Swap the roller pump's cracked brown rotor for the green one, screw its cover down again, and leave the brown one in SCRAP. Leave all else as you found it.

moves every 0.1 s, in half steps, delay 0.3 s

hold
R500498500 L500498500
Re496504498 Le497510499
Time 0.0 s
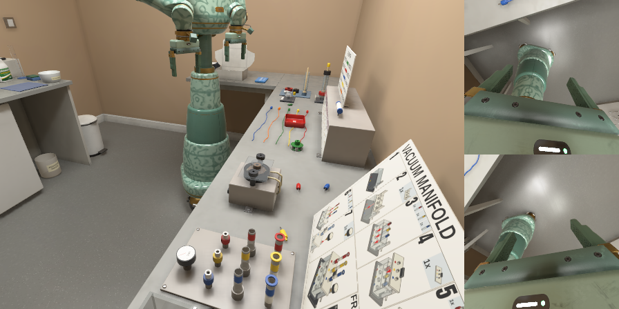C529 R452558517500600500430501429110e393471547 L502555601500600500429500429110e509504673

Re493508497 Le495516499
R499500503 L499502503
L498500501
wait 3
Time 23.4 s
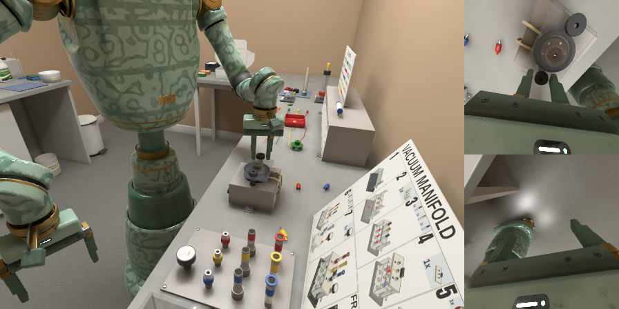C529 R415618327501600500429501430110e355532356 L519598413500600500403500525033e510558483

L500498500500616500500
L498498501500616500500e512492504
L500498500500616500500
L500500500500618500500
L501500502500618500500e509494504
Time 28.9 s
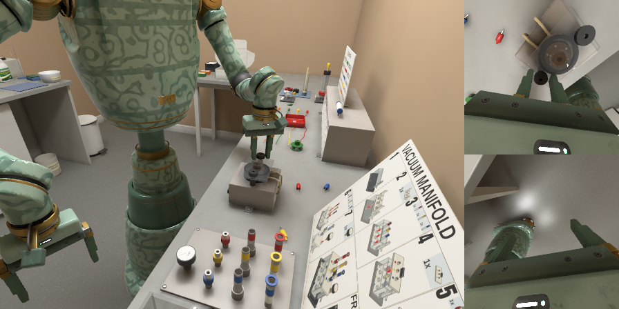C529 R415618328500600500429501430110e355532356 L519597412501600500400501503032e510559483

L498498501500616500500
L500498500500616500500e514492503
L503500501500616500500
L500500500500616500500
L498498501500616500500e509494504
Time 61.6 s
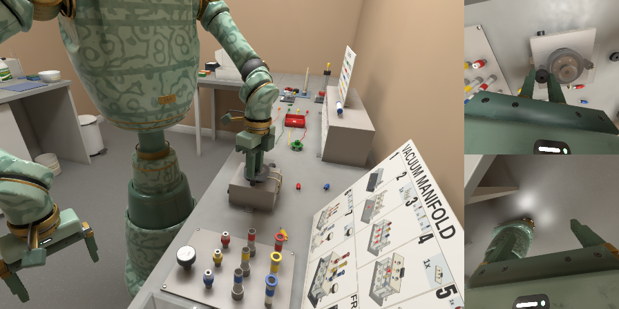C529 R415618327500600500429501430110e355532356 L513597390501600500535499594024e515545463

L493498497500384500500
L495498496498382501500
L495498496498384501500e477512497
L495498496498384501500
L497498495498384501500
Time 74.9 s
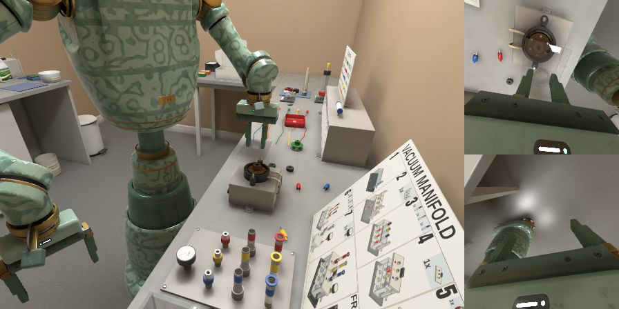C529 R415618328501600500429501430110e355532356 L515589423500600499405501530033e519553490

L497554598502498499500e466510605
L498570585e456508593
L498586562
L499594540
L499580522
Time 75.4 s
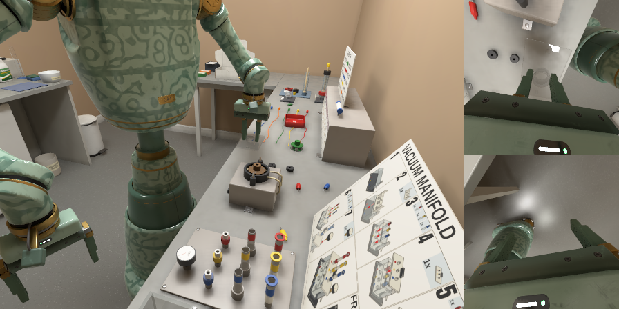C529 R415618328501600500429501430110e355532356 L514601447500600500404500529033e513556520

L500558507
L498536501
L498520501
L500508500
hold
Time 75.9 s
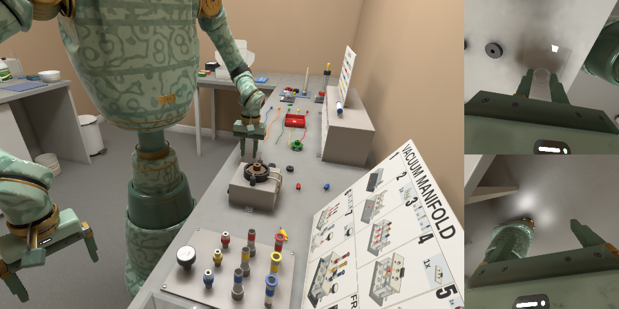C529 R415618327501600500429501430110e355532356 L514620453500600500404500529033e506558525

hold
L500500500500500500515
hold
hold
hold
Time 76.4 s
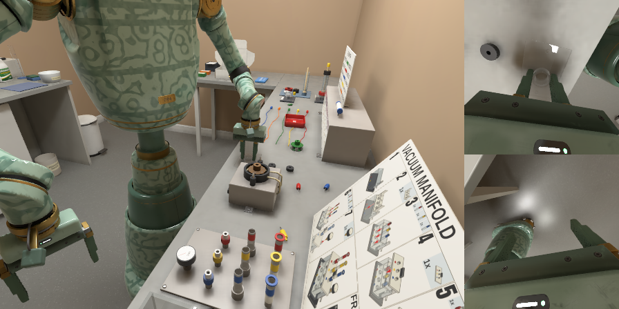C529 R415618327501600500429501430110e355532356 L514622453500600500404500529048e506558525

L500494500
L500476500
L501452497500500500490
L498426482
L500410462e525500461
L503418435e527506429
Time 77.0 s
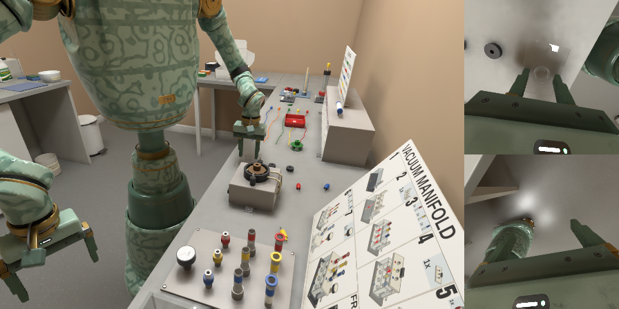C529 R415618328501600500429501430110e355532356 L514616453500600500404500529046e508557525

L502436412e529504402
L505454396e523502388
L506470391e513498384
L505482389e501494387
L503488390e490492391
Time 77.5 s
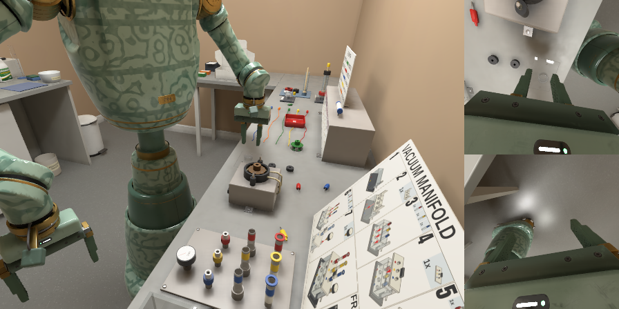C529 R415618327500600500429501430110e355532356 L514597433500600500404500530038e515557504

L502496400498502501500
L502502415
L502510445
L500518474
L500524493
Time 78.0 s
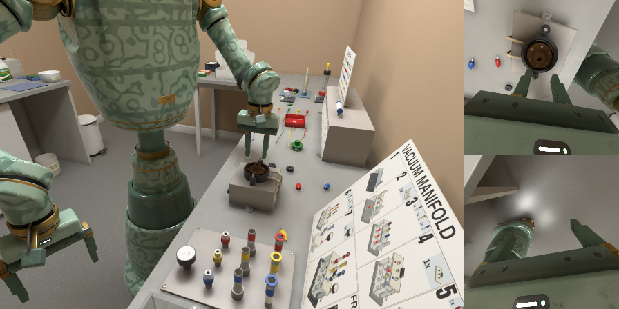C529 R415618327500600500429501430110e355532356 L515594403500600501405499530038e513554476

L500524500
L500514500
L500504500499500498477
hold
hold
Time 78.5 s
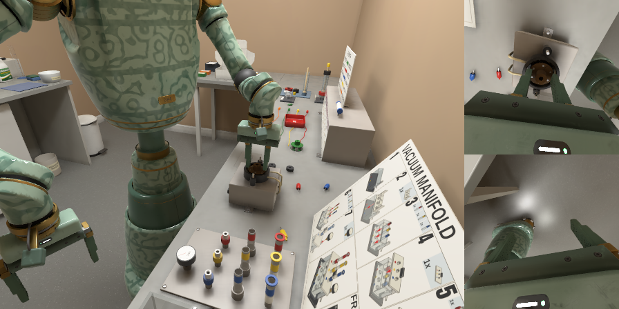C529 R415618327501600500429501430110e355532356 L515599401500600500405500530038e511555473

hold
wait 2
L501486502500500500490
L499470503
L499458503
L505452511
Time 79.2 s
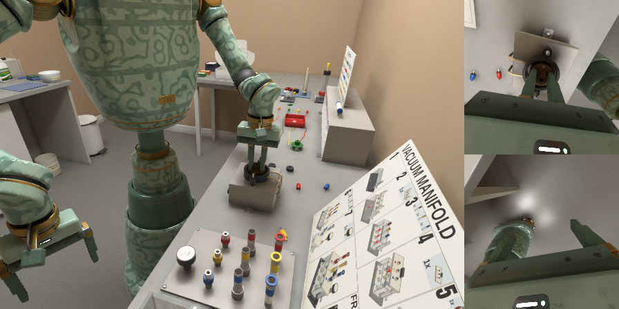C529 R415618327501600500429501430110e355532356 L515599401501600500405501530021e511554473

L516454542e539486533
L530460576e561480568
L540472600e557480594
L546484613e542484608
L546490617e529486613
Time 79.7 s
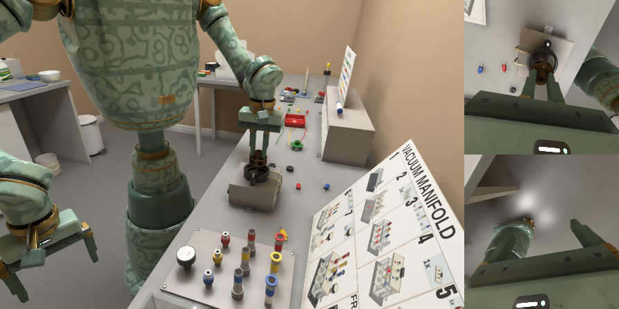C529 R415618327501600500429501430110e355532356 L518588407501600499405501530021e520551481

L546494617e517484616
L546498617e505480616
L547500619e495476615
L547502619e490470614
L547502619e482466609
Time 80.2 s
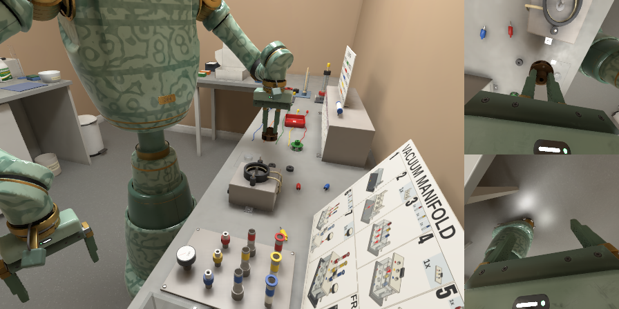C529 R415618327501600500429501430110e355532356 L530584438500600499405501530021e526547512

L549502618e474462603
L548502616e469458594
L548504616e460462583
L548506616e451474570
L546508617e446490554
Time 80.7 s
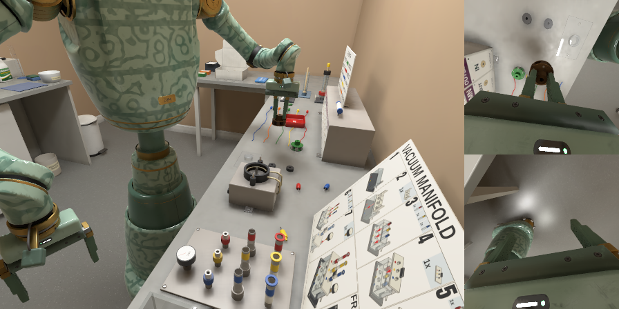C529 R415618327501600500429501430110e355532356 L545585474500600499405500530021e520537542

L546510617e445502541
L548512616503500498500e451508528
L546514617e459510518
L546518617e466512509
L546522617e478512502
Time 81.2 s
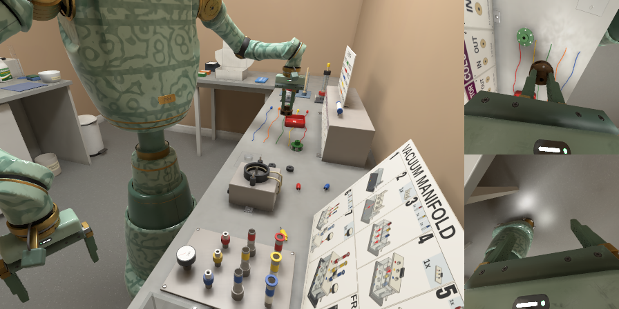C529 R415618328501600500429501430110e355532356 L558587506500600499405500530021e506535556

L545530616e490514495
L543538612e500514488
L540548600e508514483
L532560583
L518556552
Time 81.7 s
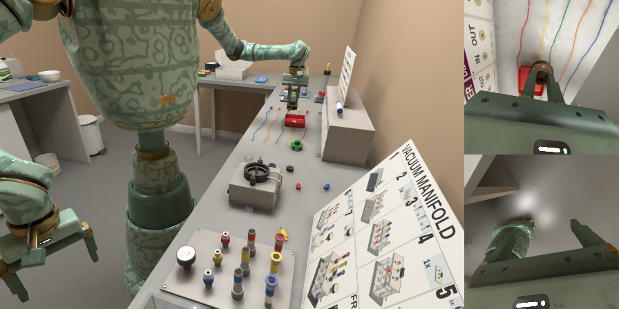C529 R415618328501600500429501430110e355532356 L570593534500600499405500530021e501538556

L507542524
L500524507
hold
hold
hold
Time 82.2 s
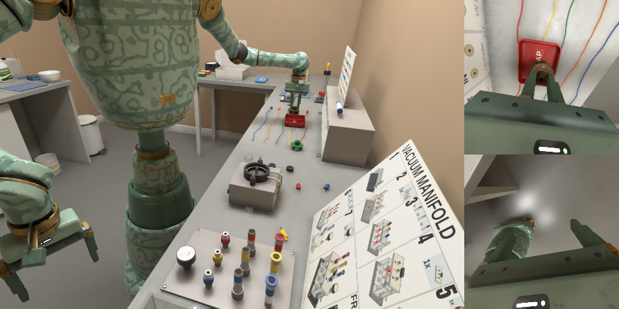C529 R415618328500600500429501430110e355532356 L576606550500600500405500530021e504541552

L505516501
L512534504
L511542503
L504542502500500500500
L501532502
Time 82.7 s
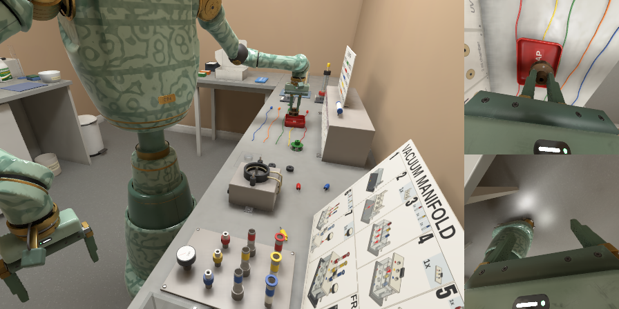C529 R415618328501600500429501430110e355532356 L577609550500600500405500530021e506542550

L500518500
hold
hold
hold
L498502501500500500516
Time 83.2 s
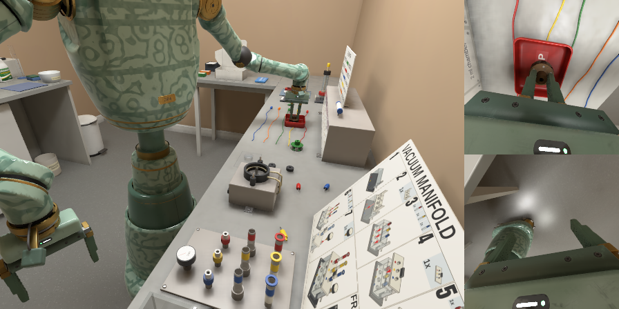C529 R415618327501600500429501430110e355532356 L578617550500600500405500530021e508543547

hold
L500500500
hold
L500490500
L500474500
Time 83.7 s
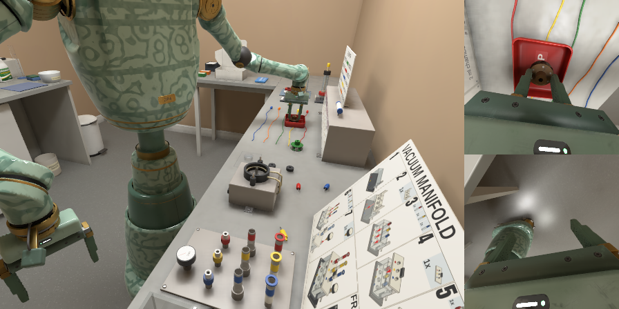C529 R415618328501600500429501430110e355532356 L578617550500600500405500530037e508543547

L498468492
L495476480
L491486451500502500505
L484492416e487520489
L479494393498504501500e489524481
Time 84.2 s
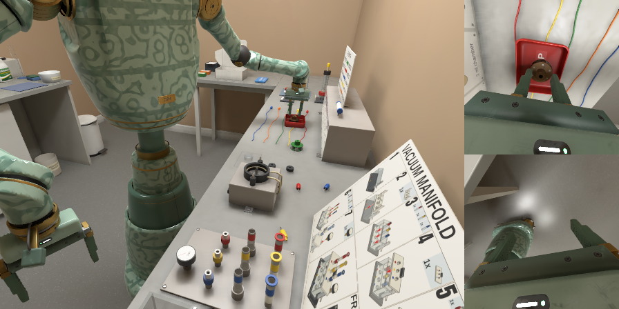C529 R415618328501600500429501430110e355532356 L577612547500600500405500531037e506542549

L477496385498504501500e494522478
L476498384498504501500e500522474
L477498385498504501500e506524468
L476500384498504501500e509524462
L476500384500504500500e512522455
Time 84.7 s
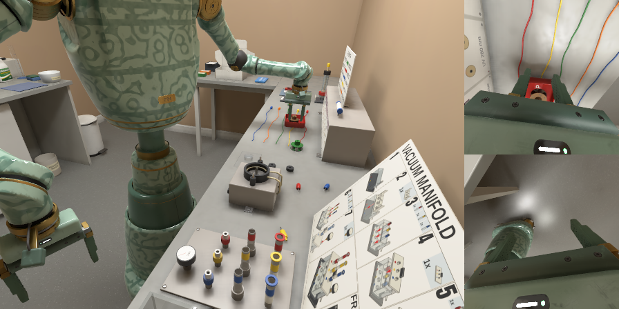C529 R415618328500600500429501430110e355532356 L572610520500600500406500534042e504548545

L478502387500504500500e514522449
L479502393498504501500e514522447
L483504414e511518453
L489504443e505512466
L494504471
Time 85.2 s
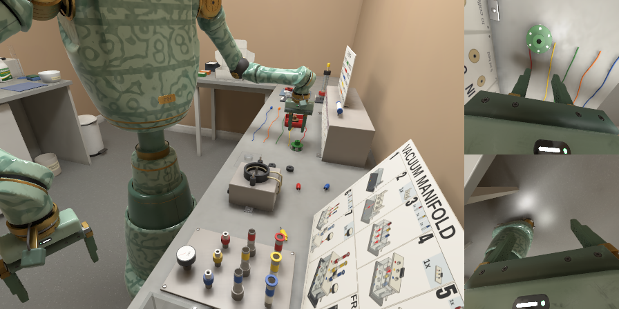C529 R415618327500600500429501430110e355532356 L565611486500600500407500537042e507554532

L496502490
L499500498
hold
hold
hold
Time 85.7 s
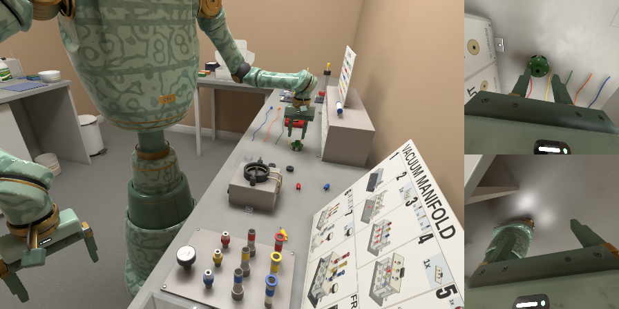C529 R415618327501600500429501430110e355532356 L564611480500600500407500537042e508556527

L506512499500494500500
L511526495500488500500
L509530495500486500500
L505526497500488500500
L500514500500492500500
hold
L500500500
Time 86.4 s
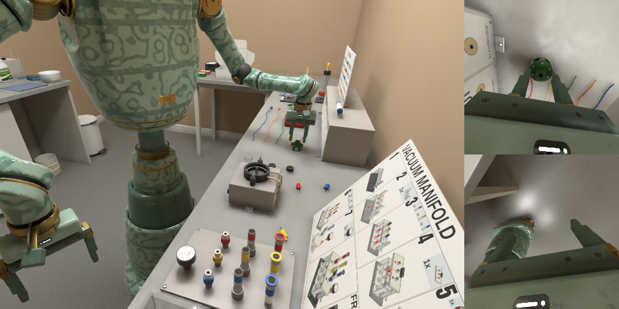C529 R415618327500600500429501430110e355532356 L566617480500600500404499529042e508557523

L500500500
L500500500500500500473
hold
hold
hold
hold
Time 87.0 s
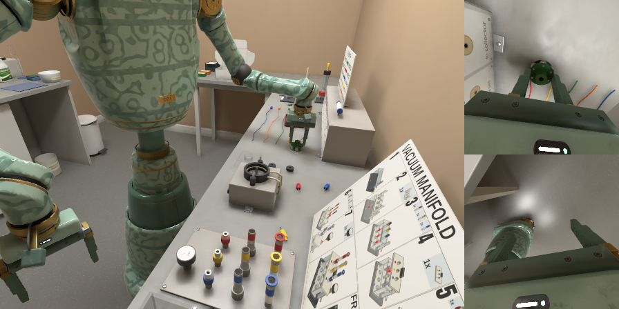C529 R415618327500600500429501430110e355532356 L566618479500600500404500527023e508558523

hold
L500472500499500498490
L497444495
L482424474
L467414450501502502500
L454422429e517500473
L445440414e518504461
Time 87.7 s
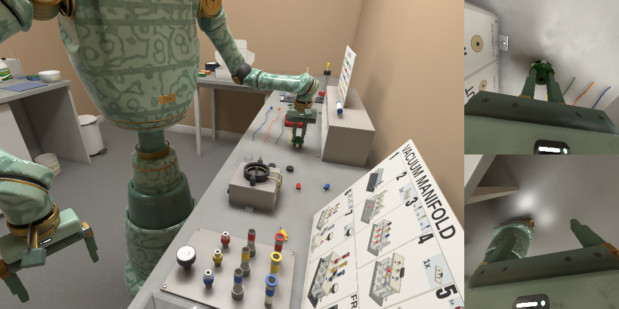C529 R415618328500600500429501430110e355532356 L565610478501600500404501527021e509556525

L439458404e521502454
L438468399498502501500e535488458
L435476397e542482453
L433482398499502503500e537484442
L433486398
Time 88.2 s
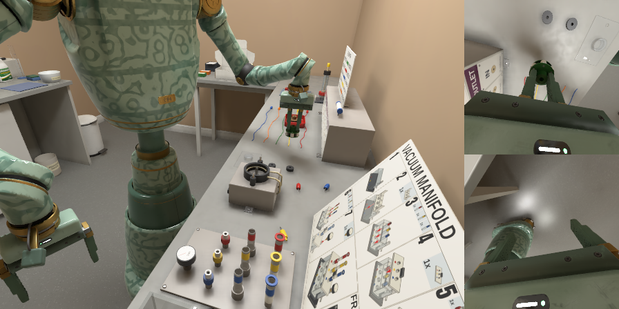C529 R415618327500600500429501430110e355532356 L549592454501600500404501529021e515555515

L434490395e519490420
L434494395
L435496397498502501500
L436498399
L436498403e467502408
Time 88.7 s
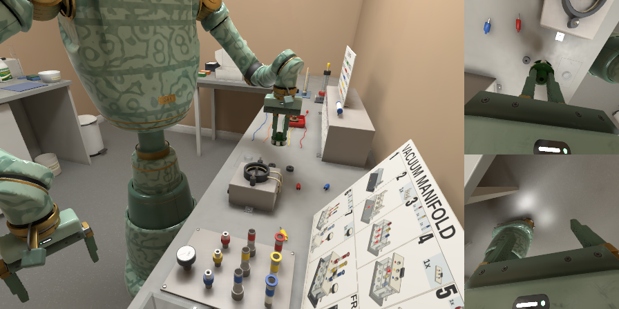C529 R415618327500600500429501430110e355532356 L533589428500600501404500529021e521552495

L448500422e463502424
L463506443
L481510469
L492514491
L497510499
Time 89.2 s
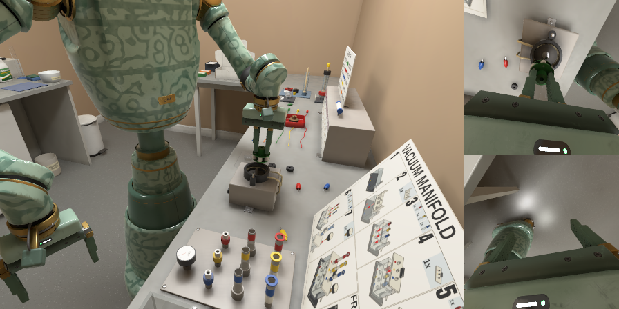C529 R415618327500600500429501430110e355532356 L517589404500600501405500530021e514552473

L500504500
hold
hold
hold
L499500503
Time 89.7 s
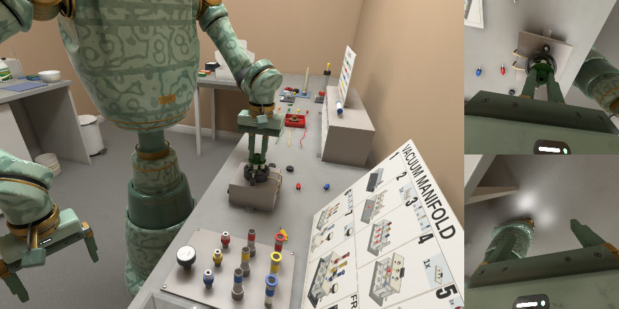C529 R415618327501600500429501430110e355532356 L515592401500600500405500530021e512553472

L500502504
L502506503
L501508502
L500510500
L499510498
L498510501
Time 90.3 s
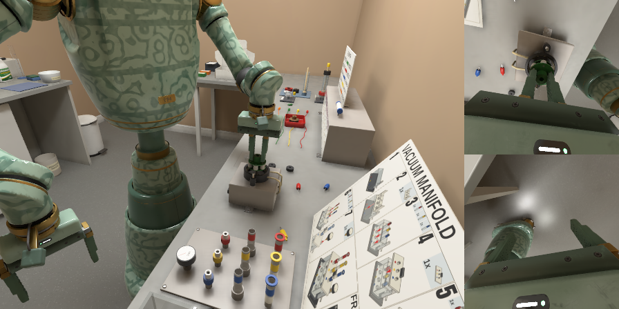C529 R415618327501600500429501430110e355532356 L516593402500600500405500530021e512553473

L498510501
L498510501
L498510501
L498510501
L498510501
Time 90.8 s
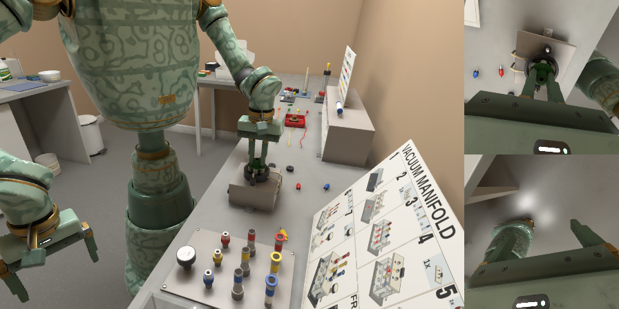C529 R415618327500600500429501430110e355532356 L516596402500600500405500530021e511554473

L498512501
L498510501
L498510501
L498510501
L500498500500500500500
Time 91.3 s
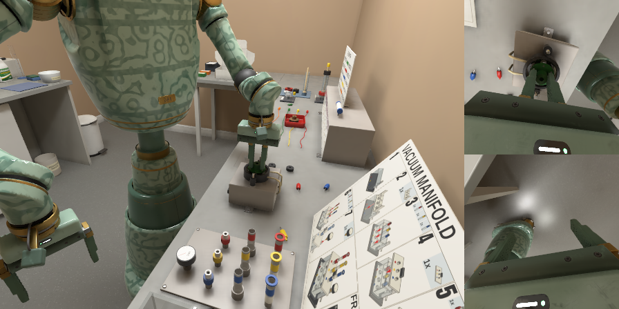C529 R415618327500600500429501430110e355532356 L516599402500600500405500531021e511555474

hold
hold
hold
hold
hold
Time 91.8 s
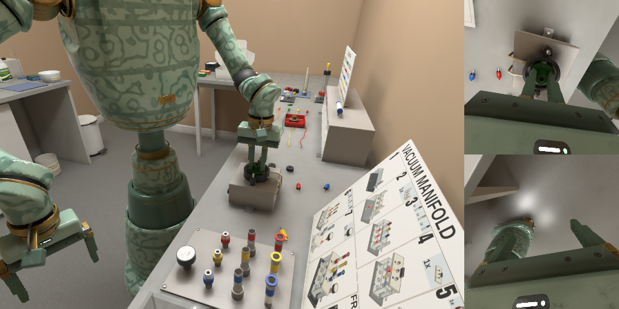C529 R415618327501600500429501430110e355532356 L516600401500600500405500530021e511555474

L498500501501500502516
L498496501
L498482501
L500470504
L500474523
L499484548500500500513
L496494582
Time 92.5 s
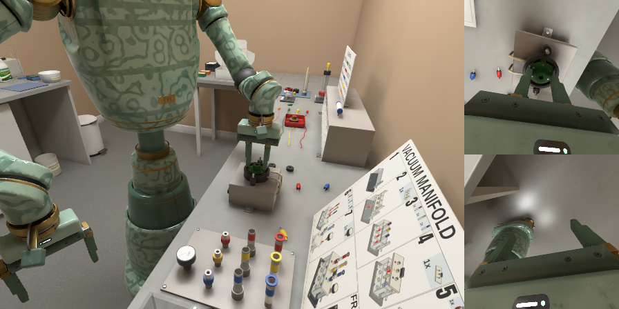C529 R415618327501600500429501430110e355532356 L515596402500600500405500530037e512554473

L496502608
L496508620e508512617
L494516621e499508620
L492530617e487502621
L495544611e477498615
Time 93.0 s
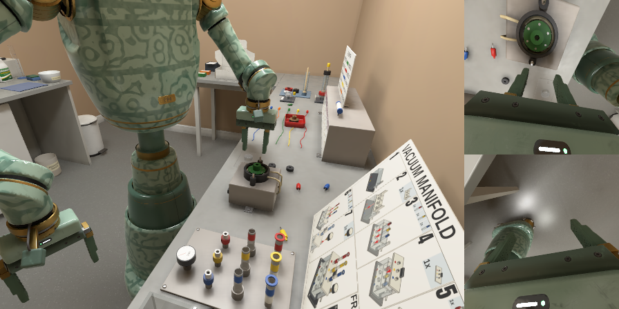C529 R415618328501600500429501430110e355532356 L515595425500600499405500530050e515557496

L497562591
L497574565
L499562536
L499542514
L500520504
